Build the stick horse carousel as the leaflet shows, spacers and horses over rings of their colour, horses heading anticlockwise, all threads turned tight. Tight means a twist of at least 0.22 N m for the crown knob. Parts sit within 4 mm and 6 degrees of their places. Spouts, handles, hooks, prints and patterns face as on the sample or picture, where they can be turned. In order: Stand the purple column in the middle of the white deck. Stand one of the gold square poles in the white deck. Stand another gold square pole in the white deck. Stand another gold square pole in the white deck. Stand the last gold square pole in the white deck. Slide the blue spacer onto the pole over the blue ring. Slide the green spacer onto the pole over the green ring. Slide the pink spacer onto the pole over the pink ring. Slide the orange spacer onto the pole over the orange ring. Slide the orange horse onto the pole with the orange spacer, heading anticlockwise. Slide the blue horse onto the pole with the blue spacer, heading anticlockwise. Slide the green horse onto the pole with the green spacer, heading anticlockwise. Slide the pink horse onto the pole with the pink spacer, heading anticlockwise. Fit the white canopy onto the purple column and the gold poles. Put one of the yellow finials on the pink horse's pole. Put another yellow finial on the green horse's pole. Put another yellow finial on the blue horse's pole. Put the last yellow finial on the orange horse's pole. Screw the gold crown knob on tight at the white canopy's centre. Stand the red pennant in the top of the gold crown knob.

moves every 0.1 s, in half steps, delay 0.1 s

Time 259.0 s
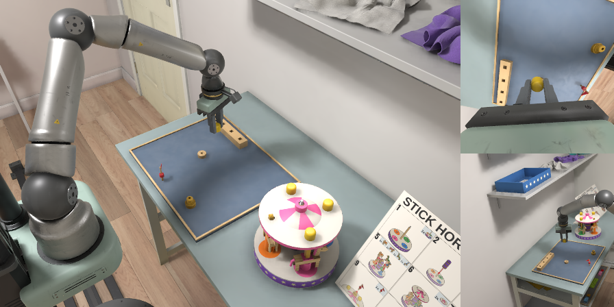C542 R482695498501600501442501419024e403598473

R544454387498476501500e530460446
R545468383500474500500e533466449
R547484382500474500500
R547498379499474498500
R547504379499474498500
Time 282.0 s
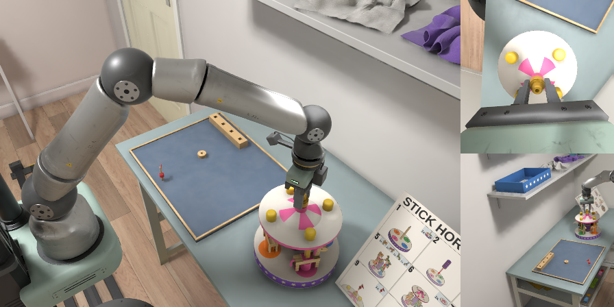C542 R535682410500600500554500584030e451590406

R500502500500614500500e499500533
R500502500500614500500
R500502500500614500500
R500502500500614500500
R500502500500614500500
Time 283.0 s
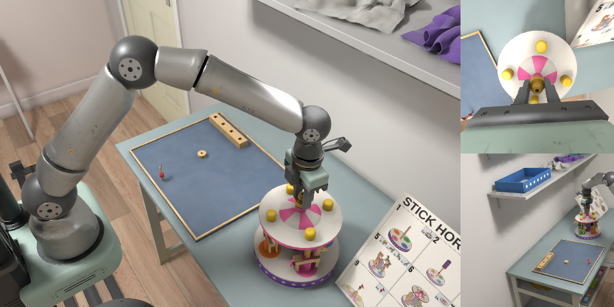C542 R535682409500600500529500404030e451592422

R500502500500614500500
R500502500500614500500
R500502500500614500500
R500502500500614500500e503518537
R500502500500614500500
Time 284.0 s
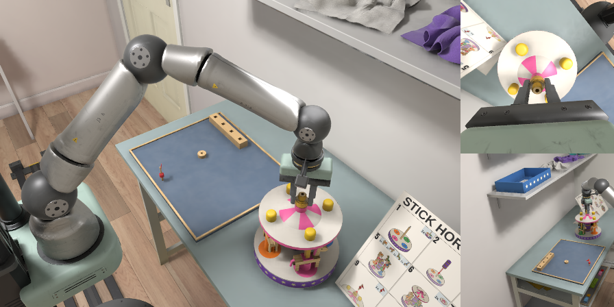C542 R535682409500600500405500530030e453600439

R500502500500614500500
R500502500500614500500
R500502500500606500500
R500502500500566500500
R500502500500524500500
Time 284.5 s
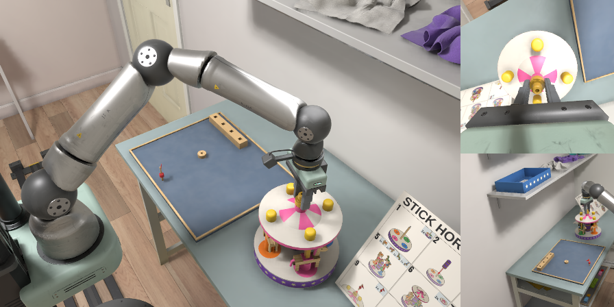C542 R535682409500600500480500598030e455607447

hold
hold
R500502500500500500512
hold
hold
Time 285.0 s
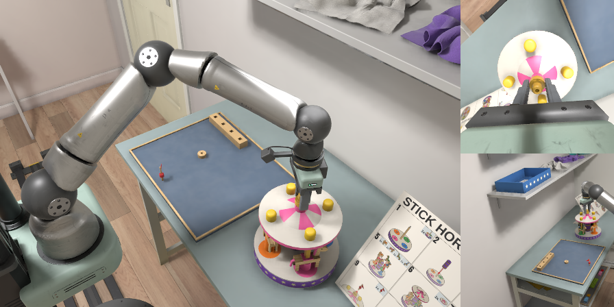C542 R535682409500600500491500600032e455608447

hold
R500500500500492500500
R500500500500452500500
R500498500500408500500e494480481
R500498500500390500500
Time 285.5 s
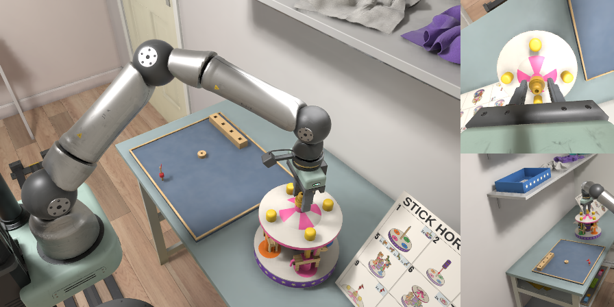C542 R535683409500600500466500594042e455607446

R500500500500386500500
R502500499500386500500
R500500500500386500500
R500500500500386500500e494482471
R500498500500386500500
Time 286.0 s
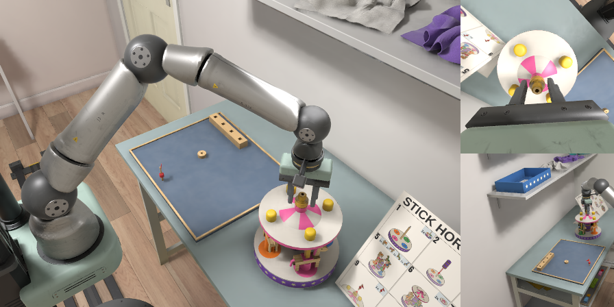C542 R535683410500600499401500514042e453600438

R502498499500386500500
R500500500500386500500
R500500500500386500500
R500500500500386500500
R500500500500386500500
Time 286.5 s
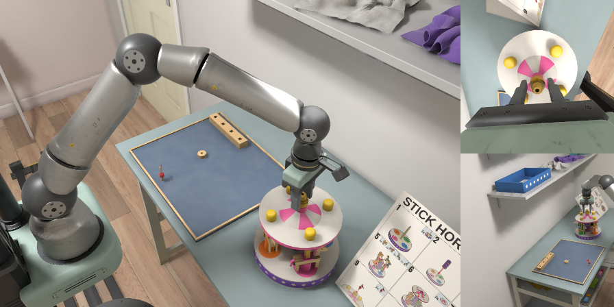C542 R535683409501600500441500419042e452595429

R500500500498386501500e501492476
R500500500498386501500
R501500502500386500500
R500500500500386500500
R500500500500388500500
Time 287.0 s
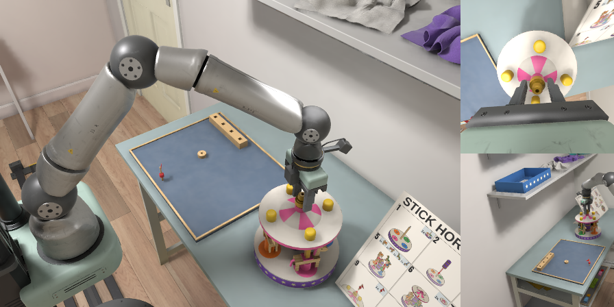C542 R535683409500600500545500411042e451592421

R500500500500388500500
R500500500500386500500
R498500501500386500500
R500500500500386500500e500498479
R500500500500386500500
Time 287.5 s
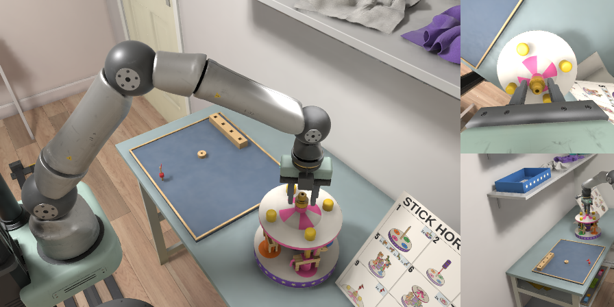C542 R535683410500600500600500497042e451591413

R500500500500386500500
R499498498500386500500
R500500500500386500500
R500500500500388500500
R499500498500394500460
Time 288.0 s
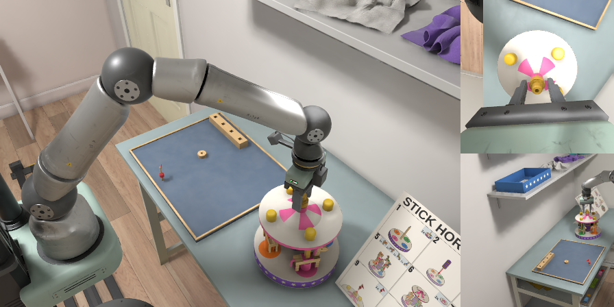C542 R535683410500600500549500587042e451591406

R500500500500434500460
R500500500500478500469
hold
hold
hold
R500502500500548500500
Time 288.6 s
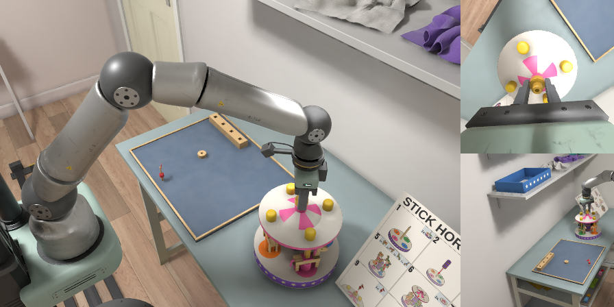C542 R535682409500600500511500599031e452591402

R500502500500596500500
R500502500500612500500
R500502500500614500500
R500502500500614500500e498500535
R500502500500614500500
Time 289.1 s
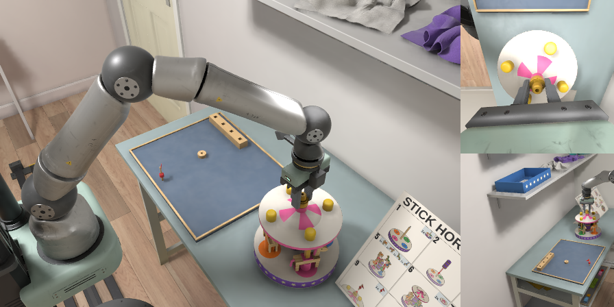C542 R535683409500600500578500562031e451590407

R500502500500614500500
R500502500500614500500
R501502502500614500500
R501502502500614500500
R501502502500614500500
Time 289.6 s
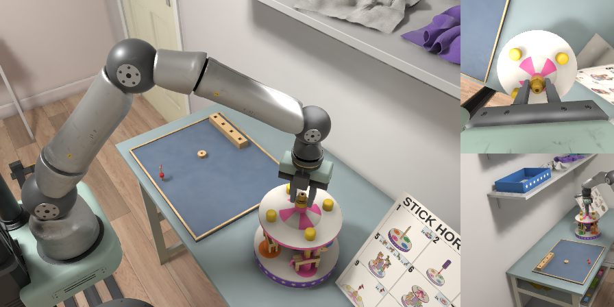C542 R535683409500600500587500450031e451591415

R501502502500614500500
R500502500500614500500
R500502500500614500500
R500502500500614500500e501510536
R500502500500614500500
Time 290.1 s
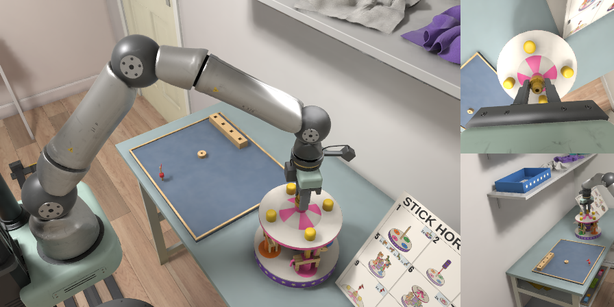C542 R535683409500600500496500400031e451593423

R500502500500614500500
R500502500500614500500
R500502500500614500500
R500502500500614500500
R500502500499614498500e503520537
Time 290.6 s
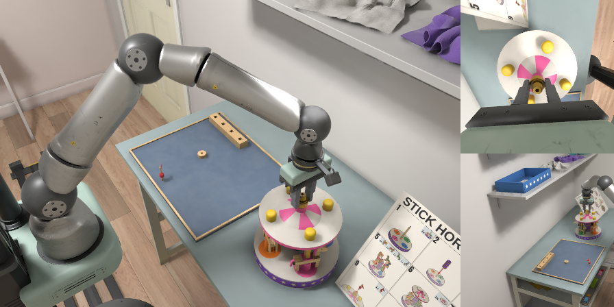C542 R535683409500600500410500457031e452596432

R500502500499614498500
R500502500500614500500
R500502500500614500500
R500502500499614498500e506526535
R500502500500614500500
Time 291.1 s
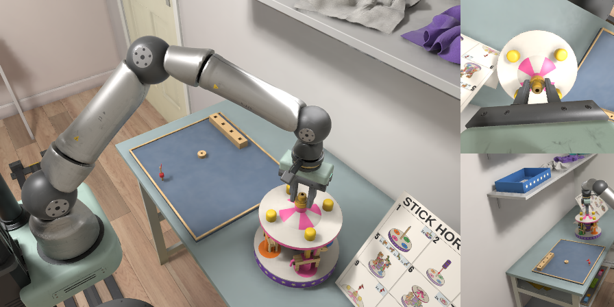C542 R535683409500600500420500559031e453602440

R500502500500614500500
R500502500500606500500
R500502500500566500500
hold
R500502500500504500500
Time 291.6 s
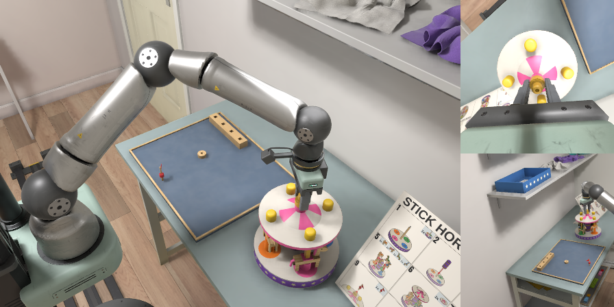C542 R535683409500600500490500599031e455608447

hold
hold
R500502500500500500511
hold
hold
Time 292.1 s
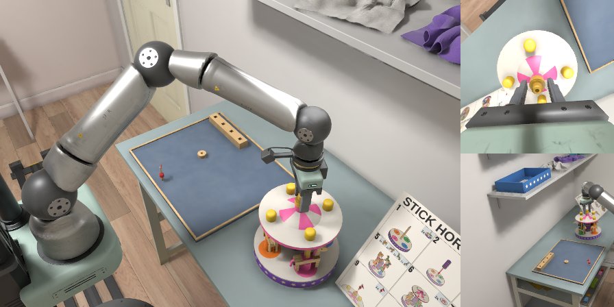C542 R535683409500600500491500600042e455608447

hold
R500500500500492500500
R500500500500454500500e497494497
R500498500500414500500
R500498500500396500500
R500500500499392498500
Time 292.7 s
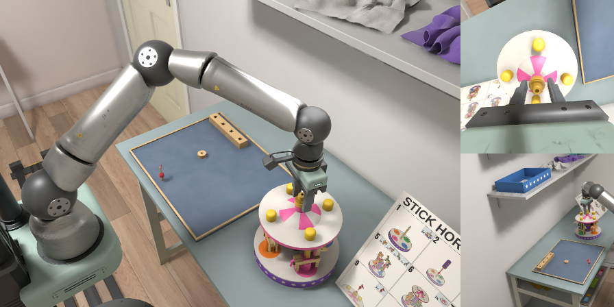C542 R535683409500600500467500595042e455606446

R500500500500392500500
R500500500500392500500
R502500499500394500500
R500498500500394500500
R500498500500392500500e497484474
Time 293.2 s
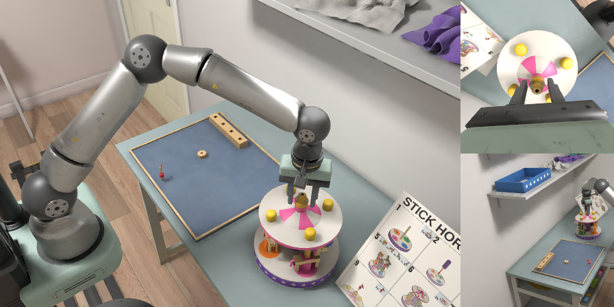C542 R535683409500600500401500512042e453599437

R500500500500392500500
R501502502500392500500
R500500497500394500500
R499498498500394500500
R500500500500392500500
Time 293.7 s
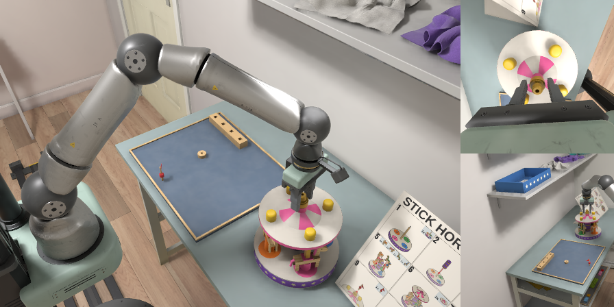C542 R535683409500600500430500428042e452595429

R500500500498394501500
R501500502500394500500
R501500502500392500500
R500500500500392500500e498494479
R498500501500394500500
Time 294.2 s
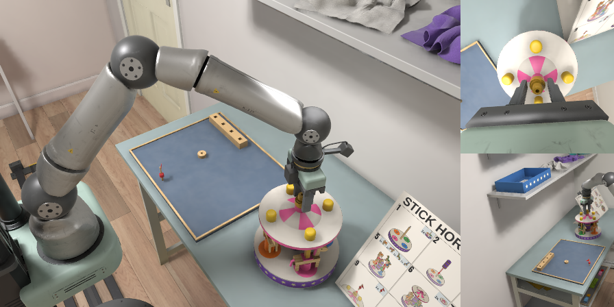C542 R535683409500600500534500406042e452592421

R498500501500394500500
R500500497500392500500
R500500500500392500500
R500500500500394500500
R500500500500394500500
